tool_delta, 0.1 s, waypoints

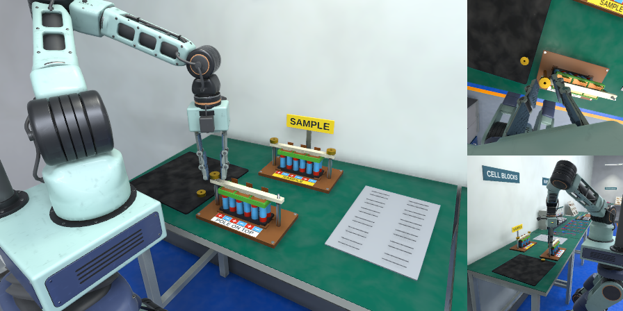R -75 400 743, 0 100 0, 100 0 -6, 35. Base. Camera 1300, -3 44 90, 100 6 0

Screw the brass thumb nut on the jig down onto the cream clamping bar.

R501500500500500389500 B500500500
